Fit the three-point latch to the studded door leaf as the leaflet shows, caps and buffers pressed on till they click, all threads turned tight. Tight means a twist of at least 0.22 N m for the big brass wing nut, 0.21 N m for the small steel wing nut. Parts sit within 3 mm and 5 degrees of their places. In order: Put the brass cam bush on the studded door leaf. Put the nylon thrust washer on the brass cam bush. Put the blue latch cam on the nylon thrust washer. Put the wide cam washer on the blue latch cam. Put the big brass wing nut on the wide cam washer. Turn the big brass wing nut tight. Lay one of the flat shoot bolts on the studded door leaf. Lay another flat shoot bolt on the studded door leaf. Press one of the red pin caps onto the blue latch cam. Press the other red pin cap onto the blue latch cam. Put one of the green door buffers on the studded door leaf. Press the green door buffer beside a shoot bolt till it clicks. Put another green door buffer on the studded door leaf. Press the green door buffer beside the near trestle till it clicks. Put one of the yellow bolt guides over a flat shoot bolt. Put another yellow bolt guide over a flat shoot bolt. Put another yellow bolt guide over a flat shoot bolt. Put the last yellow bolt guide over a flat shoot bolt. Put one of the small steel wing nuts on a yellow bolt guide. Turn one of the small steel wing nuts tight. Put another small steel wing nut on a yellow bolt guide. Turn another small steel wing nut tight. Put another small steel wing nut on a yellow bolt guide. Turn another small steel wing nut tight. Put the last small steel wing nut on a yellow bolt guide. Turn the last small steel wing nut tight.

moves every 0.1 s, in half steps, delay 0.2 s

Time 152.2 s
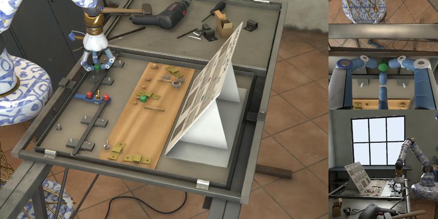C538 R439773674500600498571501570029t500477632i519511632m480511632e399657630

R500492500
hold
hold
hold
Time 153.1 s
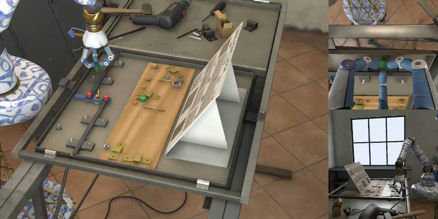C538 R438771675500600498571501570016t500485632i514508633m485508632e397656630

Rt500502501i497498501m503498501
Rt500502502m502499502
Ri499500500m501500500
Rt500507495i490494492m510495492
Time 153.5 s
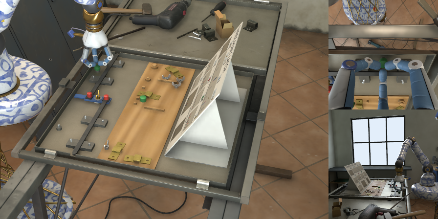C538 R438771675500600498571501570009t500486632i510506632m489506632e397656630

Rt500502500i499500500m501500500
R500502500t500503498i495497497m505497498
R500506500t500498502i503502503m498502503
R500510500m498501502
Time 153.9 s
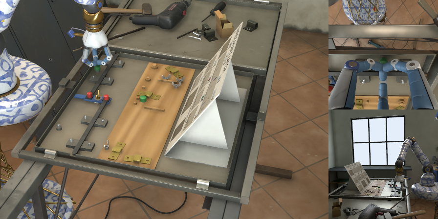C538 R438771675500600498571501570001t500490631i507504631m492504630e397656630

R500512498
R500512498
R500514500t500500501
R500516500
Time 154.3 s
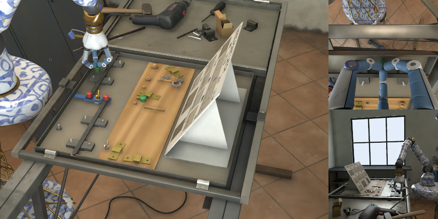C538 R438773675500600498571501570004t500489632i508505632m492505631e398657630

Rt500499501
Rt500501500i497498499m503498499
Rt500504498i493496496m507496496
Rt500507496i489494493m511494493
hold
